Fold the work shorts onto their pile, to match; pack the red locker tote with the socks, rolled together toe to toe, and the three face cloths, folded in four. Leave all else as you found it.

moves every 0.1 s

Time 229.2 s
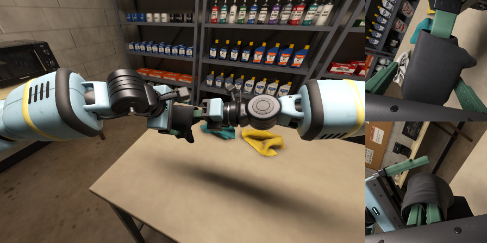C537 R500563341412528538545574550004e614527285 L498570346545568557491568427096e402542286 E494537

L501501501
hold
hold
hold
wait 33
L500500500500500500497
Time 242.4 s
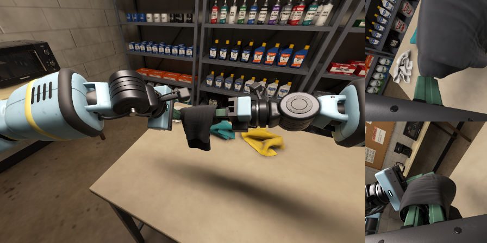C537 R514559335411528537544574550010e625527273 L499570346545568558491568427000e402542287 E494537

hold
hold
hold
hold
hold
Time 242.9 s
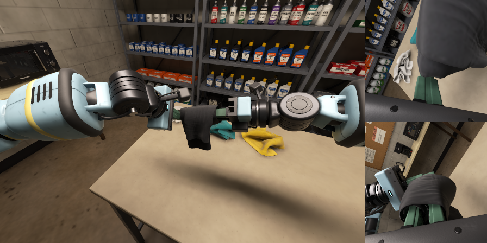C537 R514559335411528537544574550010e625527273 L499570346545568558491568427000e402542287 E494537

hold
hold
hold
hold
hold
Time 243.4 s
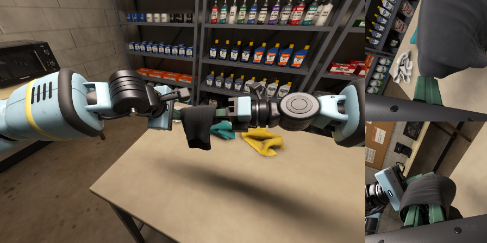C537 R514559335411528537544575550010e625527273 L499570346545568558491568427000e402542287 E494537

hold
hold
hold
hold
hold
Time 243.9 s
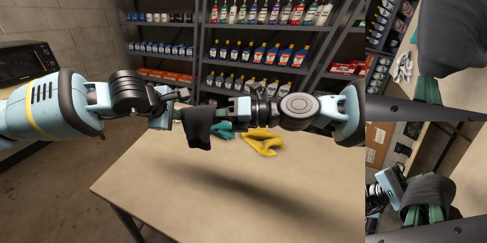C537 R514559335411528537544574550010e625527273 L499570346545568558491568427000e402542287 E494537

hold
hold
hold
hold
hold
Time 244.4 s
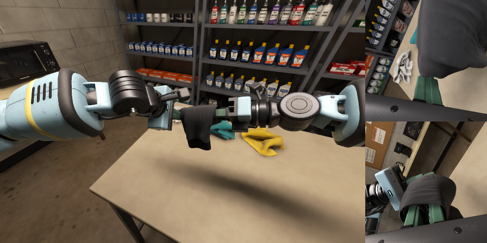C537 R514559335411528537544574550010e625527273 L499570346545568558491568427000e402542287 E494537

hold
hold
hold
hold
hold
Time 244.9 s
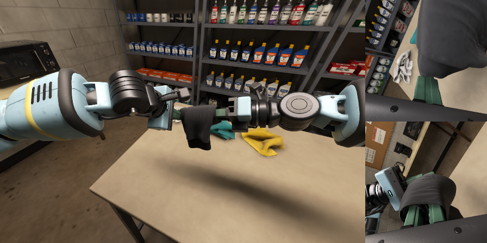C537 R514559335411528537544575550010e625527273 L499570346545568558491568427000e402542287 E494537

hold
hold
hold
hold
hold
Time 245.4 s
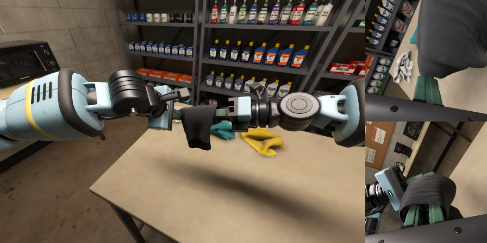C537 R514559335411528537544574550010e625527273 L499570346545568558491568427000e402542287 E494537

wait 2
L498498498500500500509
L496496496500500500522
L494494493
L493493491500500500522
L493491490
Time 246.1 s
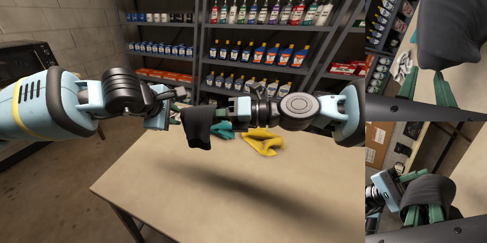C537 R514559335411528537544574550010e625527273 L496568344545568558491568427036e399541285 E494537

L494489489500501500522
L496487489
L498487489500500500523
L502486489
L505485488500500500520
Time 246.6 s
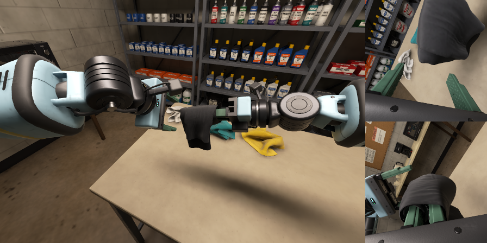C537 R514559335411528537544575550010e625527273 L495561338546568557491568427077e397538284 E494537

L508488487
L510493488500500500503
L516497492
L522501498
L520505505
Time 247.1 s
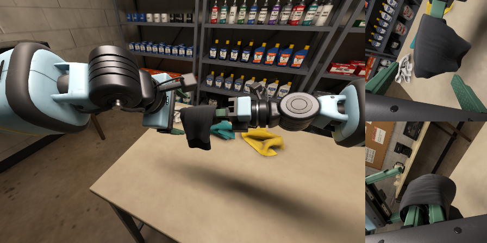C537 R514559335411528537544574550010e625527273 L502558333546568558491568427094e402535286 E494537

L515507510
L512511513
L511515513
L509516512
L506515510e506505503
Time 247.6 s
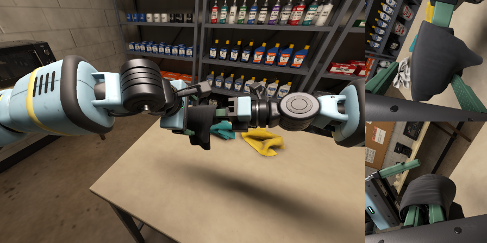C537 R514559335411528537544574550010e625527273 L508563338546568557490568427094e409538289 E494537

L504512508
L503508506
L502504504
hold
L500501500
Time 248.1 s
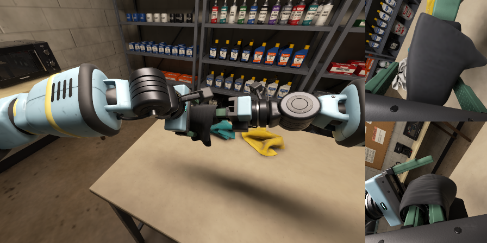C537 R514559335411528537544574550010e625527273 L510568342546568558490568427094e411539290 E494537

hold
hold
L500499500500500500494
hold
L500500500500500500495
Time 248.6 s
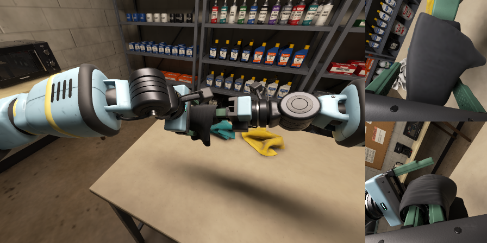C537 R514559335411528537544575550010e625527273 L510568342546568558490568427088e411540290 E494537

hold
L500500500500500500494
hold
L500500500500500500494
hold
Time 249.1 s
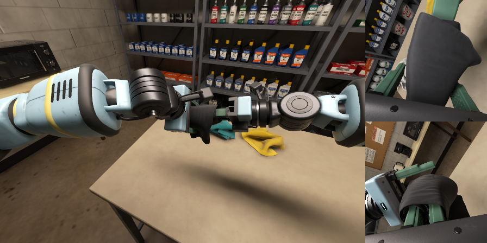C537 R514559335411528537544575550010e625527273 L510568342546568558490568427073e411540290 E494537

L500500500500500500494
hold
L500500500500500500494
hold
L500500500500500500495
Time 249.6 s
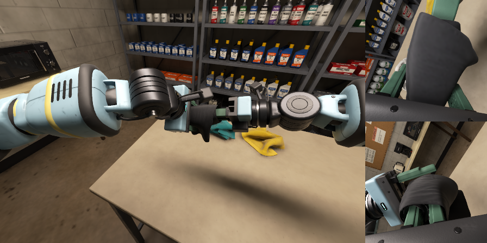C537 R514559335411528537544575550010e625527273 L510568342546568558490568427061e411540290 E494537

hold
hold
hold
L500500500500500500494
hold
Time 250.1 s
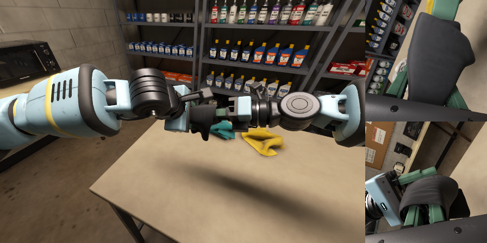C537 R514559335411528537544575550010e625527273 L510568342546568558490568427050e411540290 E494537

L500500500500500500496
hold
hold
hold
L500500500500500500494
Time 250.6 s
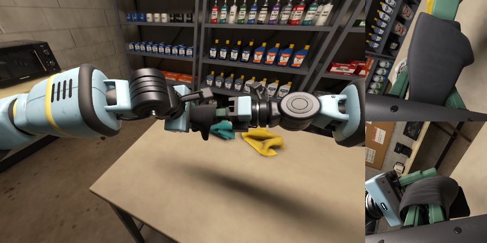C537 R514559335411528537544575550010e625527273 L510568342546568558490568427046e411540290 E494537

hold
L500500500500500500497
hold
hold
hold
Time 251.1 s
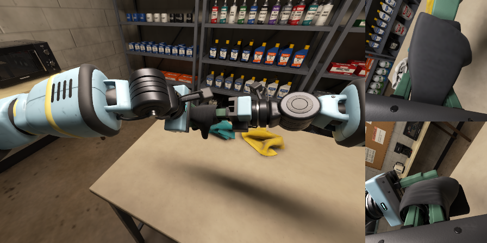C537 R514559335411528537544575550010e625527273 L510568342546568558490568427037e411540290 E494537

L500500500500500500494
hold
L500500500500500500496
hold
L500500500500500500494
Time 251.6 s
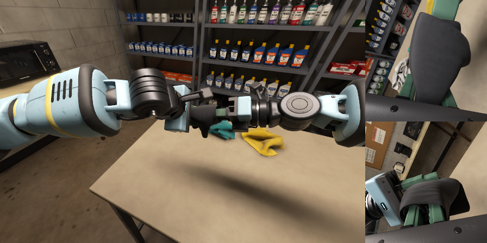C537 R514559335411528537544575550010e625527273 L510568342546568558490568427028e411540290 E494537

hold
L500500500500500500495
hold
L500500500500500500494
hold
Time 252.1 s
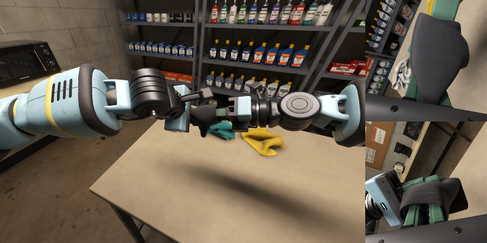C537 R514559335411528537544574550010e625527273 L510568342546568558490568427016e411540290 E494537

L500500500500500500494
hold
hold
hold
L500500500500500500495
L500500500500500500504
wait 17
R501500500
R502499499
R503499499
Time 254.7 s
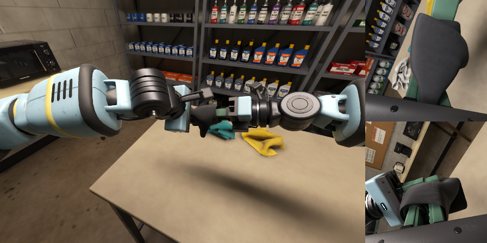C537 R514559335411528537544574550010e626527273 L510568341546568558490568427015e411540290 E494537

R504499498
R505498498
R505498498
R506498498
R506498498
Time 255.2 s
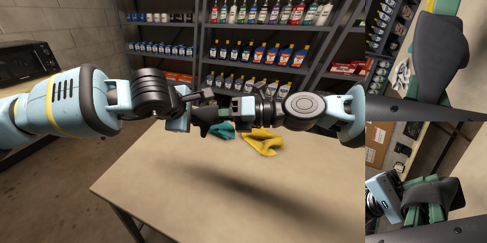C537 R516558334411528537544575550010e627527271 L511568341546568558490568427014e411540290 E494537

R506498498 L498500501500500500504
R505498499
R504498499
hold
R503499500
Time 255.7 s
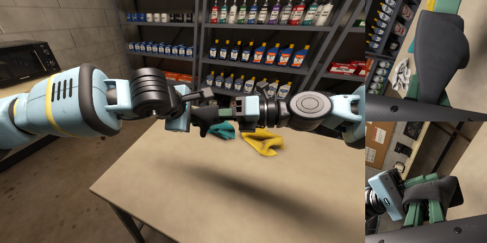C537 R518558333411528537544574550010e628527270 L510568341546568558490568428014e411539290 E494537

hold
hold
hold
R503499500
R504499499
R506498498
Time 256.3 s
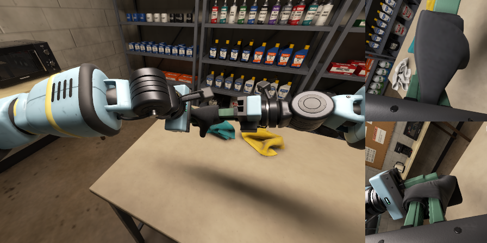C537 R518557333411528537544575550010e629528269 L510568341546568558490568427014e411539290 E494537

R508497497
R509497497
R509497497
R509498496
R509497496
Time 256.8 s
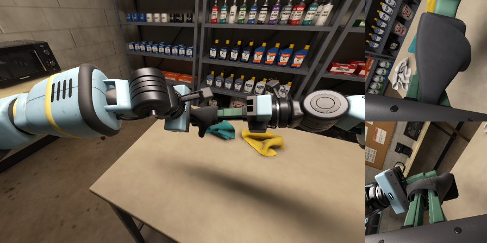C537 R523556331411528537544575550010e632528265 L510568342546568558490568427014e411540290 E494537

R509497497
R508498497
R508498497
R508497497
R507497497
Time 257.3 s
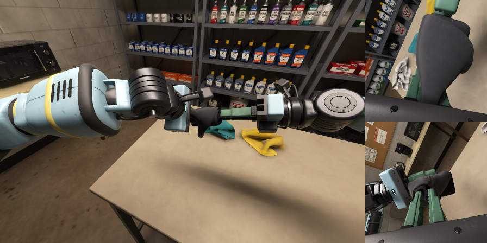C537 R528554329411527537544575550010e634529260 L510568342546568558490568427014e411540290 E494537

R506498497
R504499498
R503499499
hold
R501500500
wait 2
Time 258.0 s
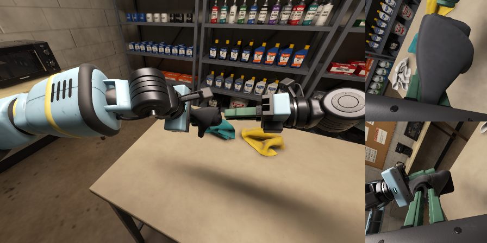C537 R529554328411528537544575550010e636530258 L510568342546568558490568427014e411540290 E494537

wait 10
B500499499
B499497498
B498496497
B498494496
B497493495
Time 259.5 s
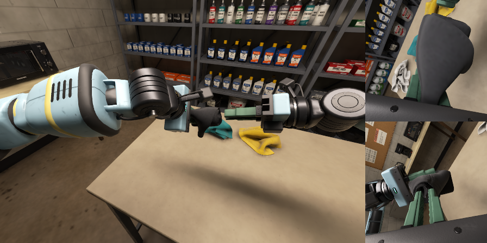C537 R529554329411528537544575550010e636530258 L510568342546568558490568427014e411540290 E494537

B497492494
B497492493
B497491493
B496490493
B496490493
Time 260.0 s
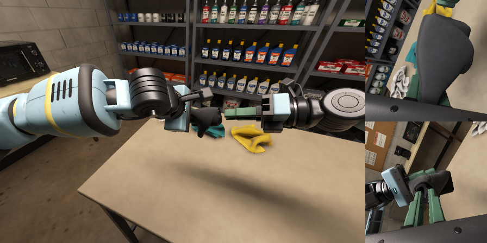C537 R529554328411528537544575550010e636529258 L510568342546568558490568427014e411540290 E494537

B496491493
B497491493
B497492494
B497493495
B498494495
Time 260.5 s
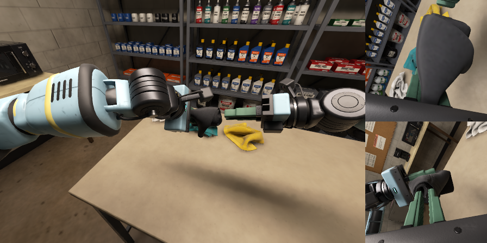C537 R529554328411527537544575550010e635530258 L510568342546568558490568427014e410540290 E494537

B499495496
B499496497
hold
B499499499
B499497498
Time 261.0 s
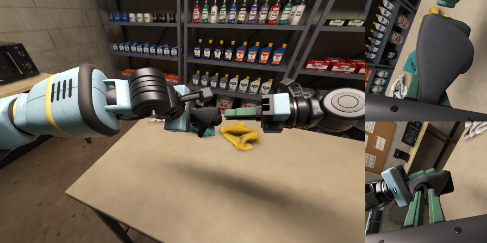C537 R529554328411527537544575550010e635530258 L510568342546568558490568427014e411540290 E494537

B498494495
B496490492
B494486490
B493482487
L501500499 B492479484
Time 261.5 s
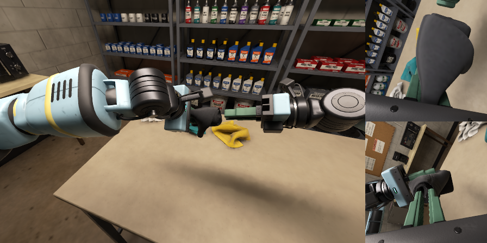C537 R529554328411528537544574550010e634530259 L510568342546568558490568427014e409540290 E494537

B491476482
B490473480
B488470478
B487468476
B487466475
